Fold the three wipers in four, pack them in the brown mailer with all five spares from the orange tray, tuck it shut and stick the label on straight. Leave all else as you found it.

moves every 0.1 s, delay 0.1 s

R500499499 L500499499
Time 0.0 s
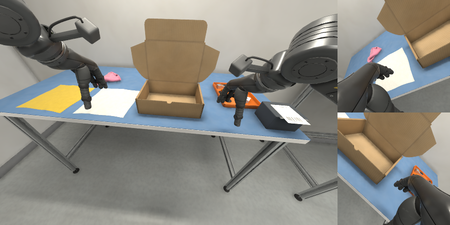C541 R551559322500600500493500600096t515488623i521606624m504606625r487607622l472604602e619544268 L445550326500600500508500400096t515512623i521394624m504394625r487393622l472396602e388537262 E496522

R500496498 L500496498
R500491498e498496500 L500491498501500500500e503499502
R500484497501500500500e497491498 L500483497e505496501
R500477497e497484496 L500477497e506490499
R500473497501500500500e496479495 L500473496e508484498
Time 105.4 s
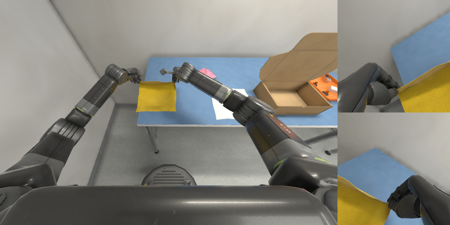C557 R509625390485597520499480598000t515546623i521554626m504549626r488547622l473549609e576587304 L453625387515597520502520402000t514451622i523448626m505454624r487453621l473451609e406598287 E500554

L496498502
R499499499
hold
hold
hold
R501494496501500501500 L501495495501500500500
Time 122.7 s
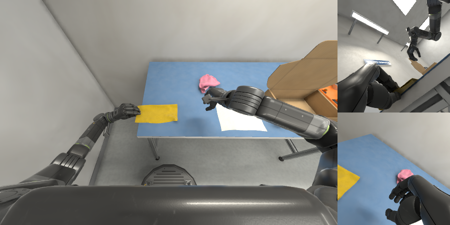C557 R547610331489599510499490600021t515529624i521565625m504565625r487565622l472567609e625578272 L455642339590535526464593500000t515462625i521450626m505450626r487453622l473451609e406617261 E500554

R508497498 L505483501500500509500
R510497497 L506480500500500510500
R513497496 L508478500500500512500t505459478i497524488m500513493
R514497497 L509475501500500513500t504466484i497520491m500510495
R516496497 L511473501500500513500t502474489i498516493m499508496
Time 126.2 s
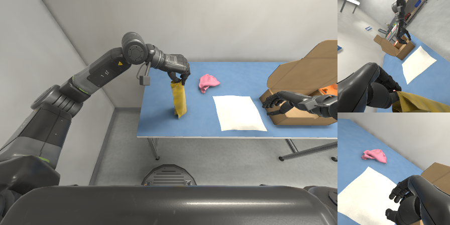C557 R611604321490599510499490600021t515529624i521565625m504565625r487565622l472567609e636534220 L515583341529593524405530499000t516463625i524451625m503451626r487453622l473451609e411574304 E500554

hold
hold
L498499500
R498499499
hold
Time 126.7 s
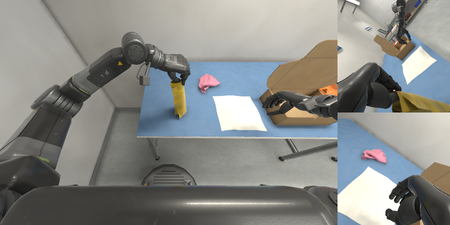C557 R611604321490599510499490600021t515529624i521565625m504565625r487565622l472567609e635534220 L514583341529593524405530499000t516463625i524451625m503451626r487453622l473451609e411574304 E500554

hold
hold
hold
hold
hold
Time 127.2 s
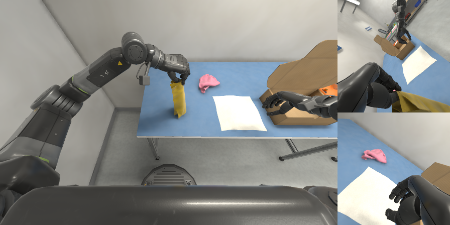C557 R611604321489599510499490600021t515529624i521565625m504565625r487565622l472567609e635534220 L514583341529593524405530499000t516463625i524451625m503451626r487453622l473451609e411574304 E500554

hold
hold
hold
hold
hold
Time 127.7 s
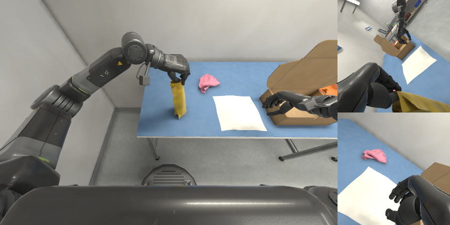C557 R611604321490599510499490600021t515529624i521565625m504565625r487565622l472567609e635534220 L514583341529593524405530499000t516463625i524451625m503451626r487453622l473451609e411574304 E500554

hold
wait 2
L502503499
L505508499501499500500
L509511499
L511510500
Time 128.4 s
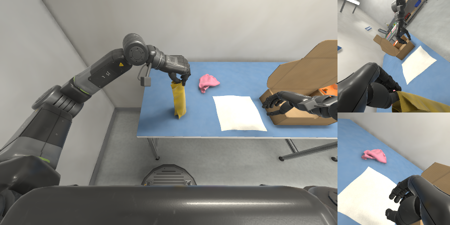C557 R611604321490599510499490600021t515529624i521565625m504565625r487565622l472567609e636534220 L515584341529593524405530499000t516463625i524451625m503451626r487453622l473451609e412575304 E500554

L513509500
L515509500
L517508500501500500500
L519507500
L521506500
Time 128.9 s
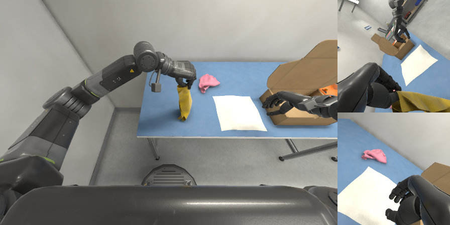C557 R611604321490599510499490600021t515529624i521565625m504565625r487565622l472567609e635534220 L523589341528592525405530499000t516463625i524451625m503451626r487453622l473451609e417578305 E500554

L523506499
L524507499500500500500
L524508500
L523510500
L522512500
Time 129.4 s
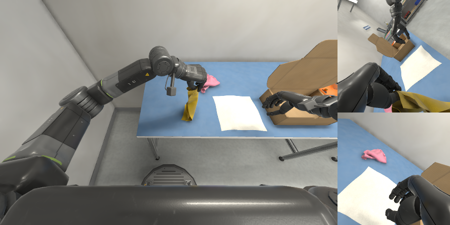C557 R611604321490599510499490600021t515529624i521565625m504565625r487565622l472567609e635534220 L533593341528593526404529499000t516463625i524451625m503451626r487453622l473451609e427579308 E500554

L521514500
L521515499
L521516499
L521516500
L520516500
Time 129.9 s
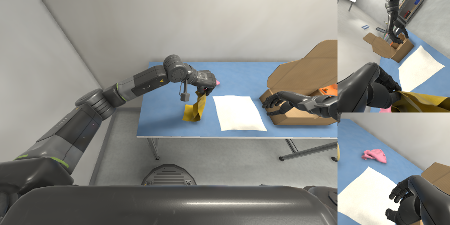C557 R611604321490599510499490600021t515529624i521565625m504565625r487565622l472567609e635534220 L545601341528593525404529499000t516463625i524451625m503451626r487453622l473451609e437583308 E500554

L519517499
L517517499
L516516500
L515516500
L514516500
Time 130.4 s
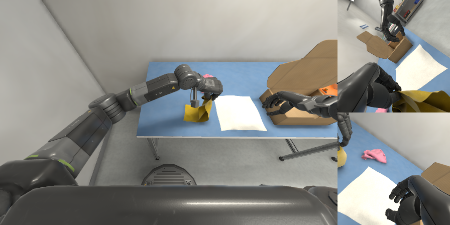C557 R611604321490599510499490600021t515529624i521565625m504565625r487565622l472567609e635534220 L555609342528593525404529499000t516463625i524451625m503451626r487453622l473451609e446586307 E500554

L513516499e514502497
L512515499e511497500
L511514500e510492503
L509513500e509491504
L508511500e509492503
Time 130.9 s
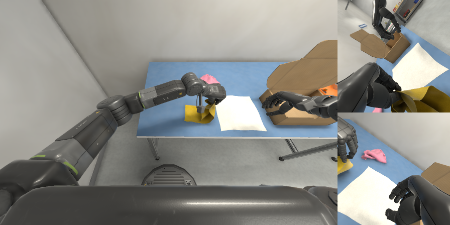C557 R611605321490599510499490600021t515529624i521565625m504565625r487565622l472567609e635534221 L562618342528593526404529499000t516463625i524451625m503451626r487453622l473451609e451587307 E500554

L506509500e508495501
L503506500e506498500
hold
hold
hold
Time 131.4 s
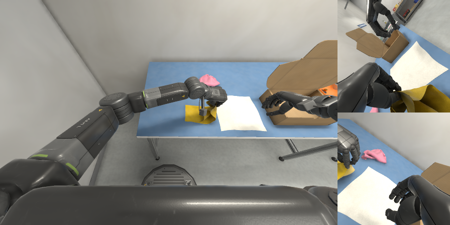C557 R611605321490599510499490600021t515529624i521565625m504565625r487565622l472567609e635534221 L565622342528592526404529499000t516463625i524451625m503451626r487453622l473451609e454585307 E500554

L496495498500502498500
L493491497500504497500
L489488497500505496500
L488487497499505495500
L486488497499505494500
L485490497499505493500
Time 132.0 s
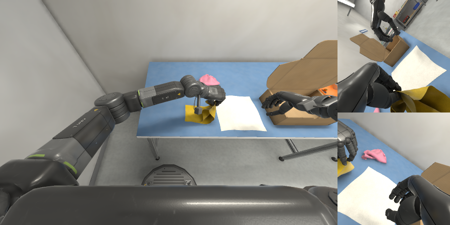C557 R611605321489599510499490600021t515529624i521565625m504565625r487565622l472567609e635534221 L562619341533591524406533503000t516463625i524451625m503451626r487453622l473451609e449585308 E500554

L483492497499504493500
L482495498499503492500
L480499499499501492500
L479503501499500492500t502473489i496514494m502508496
L478506502499500491500t502475490i496513494
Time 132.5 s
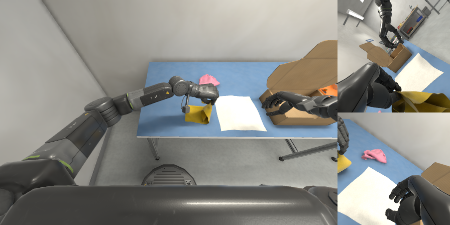C557 R611605321489599510499490600021t515529624i521565625m504565625r487565622l472567609e635534221 L554615339546586520411546509000t516463625i524451625m503451626r487453622l473451609e439590305 E500554

L477507502499500491500
L476509501499500491500t503473489i498515494
L477509501499500491500t502474490i497512495m501507496
L478511502499501491500
L479512502499500492500
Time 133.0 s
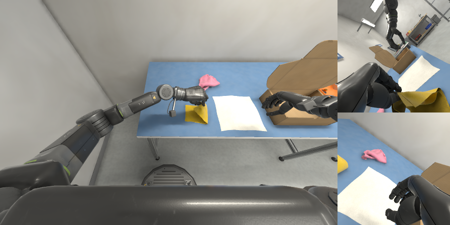C557 R611605321489599510499490600021t515529624i521565625m504565625r487565622l472567609e635534221 L544619340559579519419559508000t515463626i524452625m503451626r487453622l473451609e429600297 E500554

L480513502499500492500
L482514501499500493500i495509496
L483514502500500493500
L485514502500500493500
L487515502499500493500
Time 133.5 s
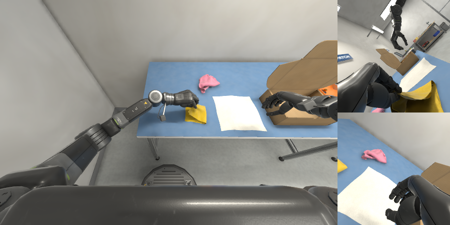C557 R611605321489599510499490600021t515529624i521565625m504565625r487565622l472567609e635534221 L536625341568571518427568507000t513462625i524454624m503451626r487453622l473451609e426610287 E500554

L489514501499500494500
L490514501499500495500
L491513501500500495500
L492512500500500495500
L494510500499500496500
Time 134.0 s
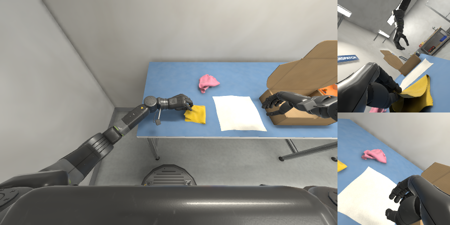C557 R611605321490599510499490600021t515529624i521565625m504565625r487565622l472567609e635534221 L530632342576563518435576507000t513462625i524454624m503451626r487453622l473451609e428617280 E500554

L496506501
L498502500500500499500
hold
hold
hold
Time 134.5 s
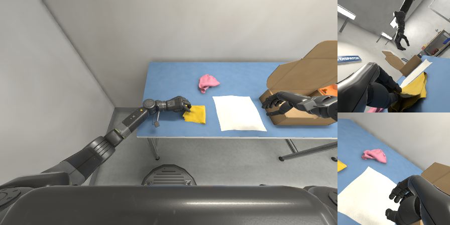C557 R611605321490599510499490600021t515529624i521565625m504565625r487565622l472567609e635534221 L529635342578560517438578506000t513462625i524454624m503451626r487453622l473451609e429618278 E500554

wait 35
L500503500
L501506500
L502508500
L501507500
L500505500
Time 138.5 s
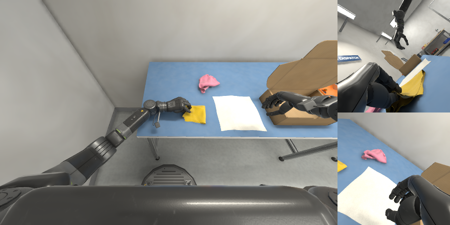C557 R611605321490599510499490600021t515529624i521565625m504565625r487565622l472567609e635534221 L530637342578560517438578506000t513462625i524454624m503451626r487453622l473451609e431619278 E500554

hold
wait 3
Lt504480492i496507497m502505497r500498500l499498501
Lt503492497i497497500m501497499r500492500l498492501
Lt502505499i498486501m501487500r500488500l499487501
Lt503509500i499484501m500487500r500486500l500488500
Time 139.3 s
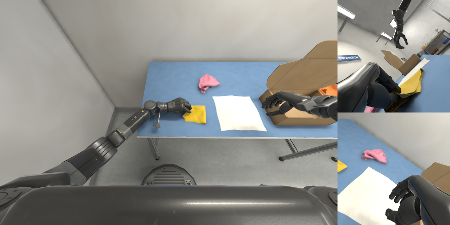C557 R611605321490599510499490600021t515529624i521565625m504565625r487565622l472567609e635534221 L530638342578560517438578506000t512462625i522452625m504449626r487450622l472449610e431619277 E500554

Lt503511500i499486499m500488499r500489500l501492499
Lt501506500m500495499l501494499
Li500497500m500499500
hold
L498499500
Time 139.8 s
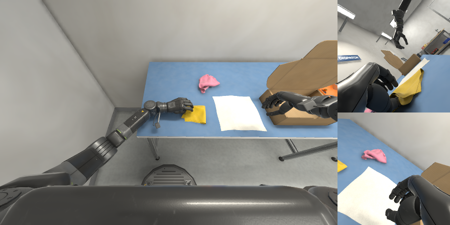C557 R611605321490599510499490600021t515529624i521565625m504565625r487565622l472567609e635534221 L530638342578560517438578506021t515471624i521435625m504435625r487435622l472434609e431619277 E500554

L495499500
L490499500
L487499500
L483497501
L480495501
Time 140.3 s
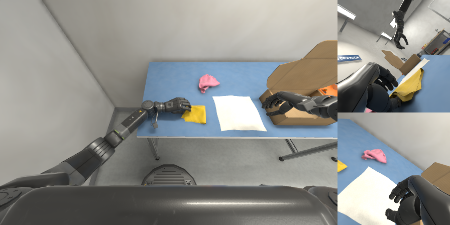C557 R611605321490599510499490600021t515529624i521565625m504565625r487565622l472567609e635534221 L526638342578560517438578506021t515471624i521435625m504436626r487435622l472434609e429619277 E500554

L475491501
L473486501499501500500
L473482502
L476480502
L483485501
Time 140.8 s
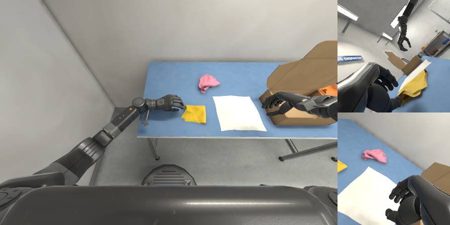C557 R611605321490599510499490600021t515529624i521565625m504565625r487565622l472567609e636534221 L514632342578561516438578506021t515471624i521435625m504436626r487435622l472434609e420617276 E500554

R499499500 L491491500
hold
hold
hold
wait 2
L502498500500501503500
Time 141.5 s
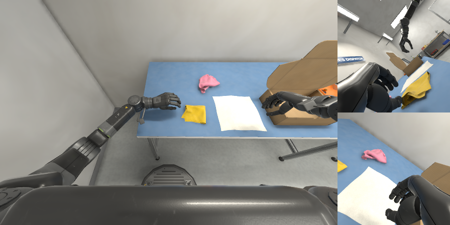C557 R611605321490599510499490600021t515529624i521565625m504565625r487565622l472567609e636534221 L511629342578561516438578506021t515471624i521435625m504436626r487435622l472434609e416615276 E500554

L504496501499501506500
L505494501499502508500
L505495501499502509500
L507494500499503510500
L508494501498503511500
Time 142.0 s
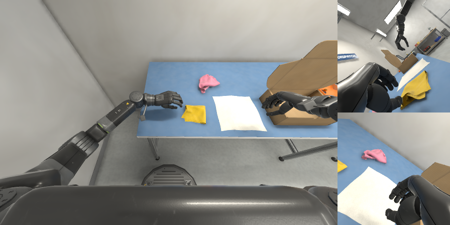C557 R611605321490599510499490600021t515529624i521565625m504565625r487565622l472567609e636534221 L513628342572568514431572507021t515471624i521435625m504436626r487435622l472434609e414611280 E500554

L509495501498503512500
L510495500498502513500
L510495500498502514500
L510496500498502514500
L511497501498502514500e511480522
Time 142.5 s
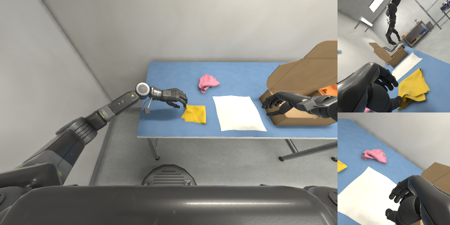C557 R611605321490599510499490600021t515529624i521565625m504565625r487565622l472567609e636534221 L518626342554584508416554508021t515471624i521435625m504436626r487435622l472434609e415601290 E500554

L512498500499502515500e515480521
L514499500499502517500
L515499499498501518500
L516502499498501519500
L515503499498501519500
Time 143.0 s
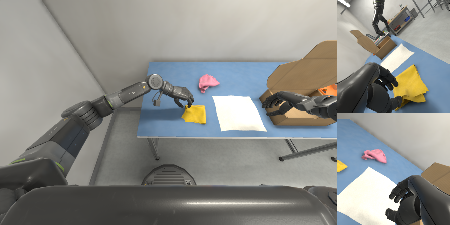C557 R611605321490599510499490600021t515529624i521565625m504565625r487565622l472567609e635534221 L524627342529596503405529509021t515471624i521435625m504436626r487435622l472434609e422590301 E500554

L513504498499501517500
L512505498499500515500
L510506498499500512500
L508507498499500509500
L505508498
